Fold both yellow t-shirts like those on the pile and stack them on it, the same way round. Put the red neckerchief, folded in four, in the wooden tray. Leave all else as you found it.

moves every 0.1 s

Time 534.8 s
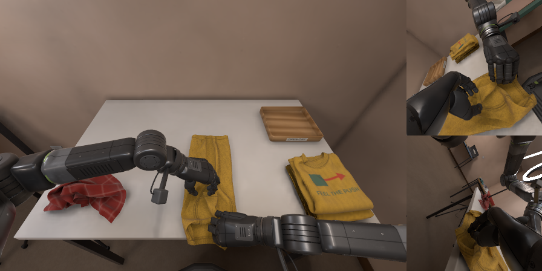C546 R514638285466587537406469486000t515549622i523552626m503549625r488547622l472549609e628585261 L504622309504600497401504487027t515474624i521433625m504432625r487432622l473429609e401578291 E500542

R499500499503501500500t503518491i496485494m501494497 L520499507
Rt502512495i497488495m501496498 L515499505500501500500
L510500503500501500500
L505499501
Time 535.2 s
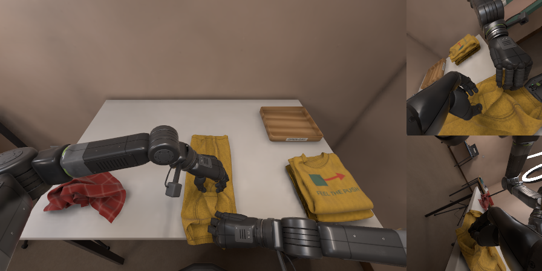C546 R514638285466586539406469486000t514549622i522553626m504549625r488547622l472549609e627587259 L509622311504600497401503489027t515474624i521433625m504432625r487432622l473429609e407578295 E500542

R499500500501500501500
Rt503514494
R500499499t503514493i499486494
R500499499t503515493m500495497
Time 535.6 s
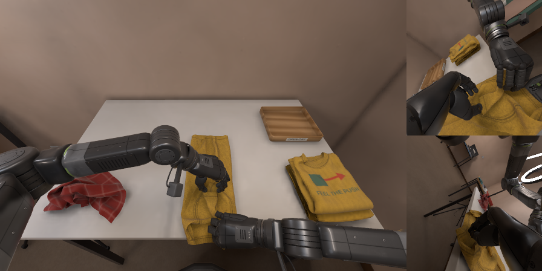C546 R514638285466585540406469486000t515549622i522553626m504549625r488547622l472549609e628587259 L510622311504600497401504489027t515474624i521433625m504432625r487432622l473429609e408579296 E500542

Rt503516492i498485494 L500501499
Rt502513494i497487495m501495498 L501502499500501499500
Rt503512494i497488495m501496498 L503505498
Rt503512495 L504507497500502498500e502502500
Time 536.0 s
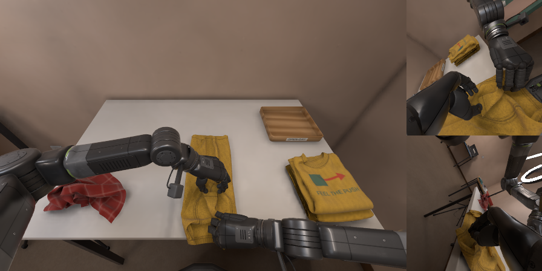C546 R514638285466585540406469486000t514549622i522553626m504549625r488547622l472549609e628587259 L511624310505600497401504490027t515474624i521433625m504432625r487432622l473429609e408579296 E500542

Rt503513494 L504510497500502498500
Rt503514493i498486494m501495497 L502512497501502498500
Rt503515493 L501514497
Ri499485494 L500512498500501499500
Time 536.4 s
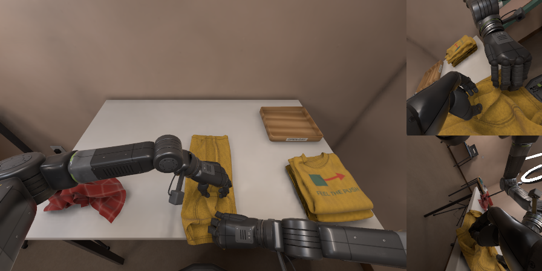C546 R514638285466585540406469486000t514549622i521554626m504549625r488547622l472549609e628587259 L512629309507600497400507493027t515474624i521433625m504432625r487432622l473429609e409582295 E500542

Rt503516492 L499510498
Rt503517492i499484493m500494497 L499507499
Rt503519490i497484493m500493497 L499505499
Rt504522488i496482492m501492496
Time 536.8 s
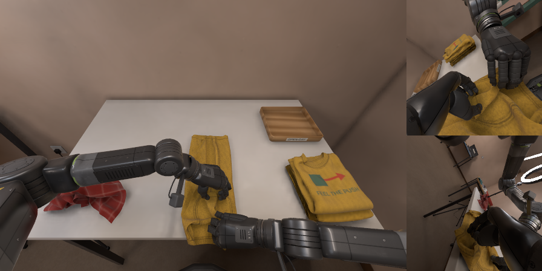C546 R514638285465585540406468486000t515551622i525551626m503549625r488547622l472549609e628587259 L512632309507600497401507493027t515474624i521433625m504432625r487432622l473429609e409584294 E500542

Rt504525485i495482491m501492495
Rt505526483i495481490m501491494
Rt507528482i498478489m501489494
Ri498479489m503490495
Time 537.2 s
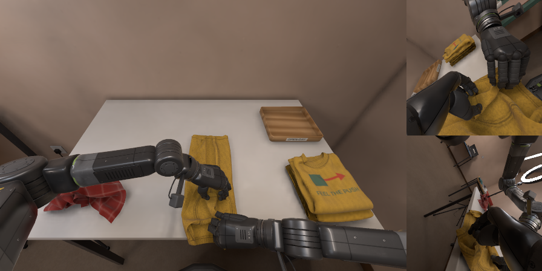C546 R514638285466585540406469486000t514555620i522550625m504549625r488547622l472549609e628587259 L512632309507600497400507493027t515474624i521433625m504432625r487432622l473429609e409584294 E500542

Rt507526483
R500497500499500499500m499489494 Lt500495500i500504500m500505500r500506500l500504500
R501491500496499498500 Li500505500l500505500
R501484501495498498500 Lt500495500i500505500m500505500r500506500l500505500
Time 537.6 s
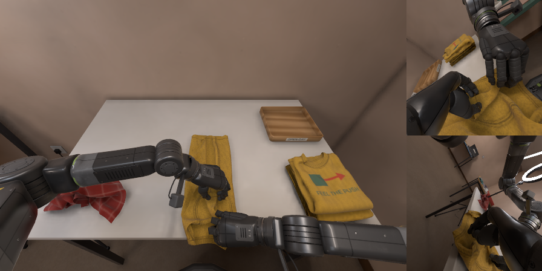C546 R514636285467587536406469486000t516555620i523550625m507548625r488547622l472549609e628585260 L512632309507600497400507493019t515470624i521436625m504436625r487437622l473433609e409584294 E500542

R502481501494498498500 Lt500496500i500505500m500505500r500506499l500505500
R503483501494499498500 Lt500496500i500505500m500505500r500506500l500505500
R503484501494500498500 Lt500496500i500505500m500505500r500506500l500505500
R504484502495500498500t503519489i496484492m498493496r500504500l500503500 Lt500496500i500506500m500506500r500505500l500505500
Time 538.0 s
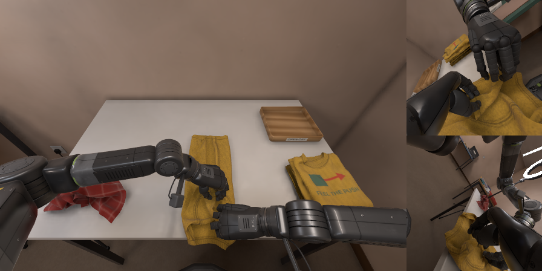C546 R516629286468590529405471488000t516555620i523550625m506548625r488547622l472549609e629578265 L512632309507600497400507493009t515466624i521442626m504442626r487444622l472439609e409584294 E500542

R505485503495501498500t501512492i498488495m497496498l500504500 Lt500495500i500506500m500506500r501506500l500505500
R507486505495502498500t500505496i498492498m497498499 Lt500495500i500506500m500506500r501506500l500505500
R508486507495502498500t499496500i498498500m499500501 Lt500495500i500506500m500506500r500506500l500505500
R510486508495502498500t499491502i498502501m500502501 Lt500495500i500506499m500506500r500505499l500505500
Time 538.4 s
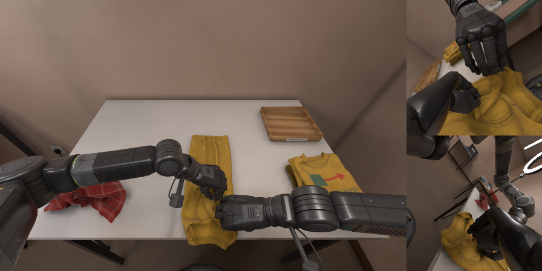C546 R519624288472593523404473492000t514554619i524549625m503548625r488550622l473553609e630571266 L512632309507600497400507493000t515462625i522448626m504449626r487451622l472445609e409584294 E500542

R511487509495501498500t499490503i499502501e503479501 Lt500494500i499506498m500506499l500505500
R512489510495501498500t499491502i500501500e503480500 Lt500492499l500505500
R512489512496502498500t499493502m500502501 Lt500491498
R511491511496502498500t498493502i501501500 Lt502477490i499512495m501506496
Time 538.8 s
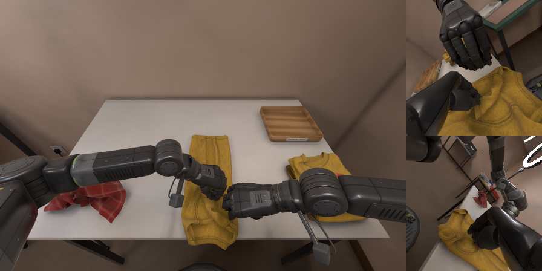C546 R524619292474595518403475496000t514552618i523549625m503548625r488551622l472553609e632563265 L512632309507600497400507493000t515461626i521449626m504452626r488453621l472451609e409584294 E500542

R506494506t498493502i501502501 Lt505463480i498520490m502510494
Rt498492502 Lt506460475i497523488m502512493
Rt497492502 Lt506464477
Ri501502501 Lt505465478
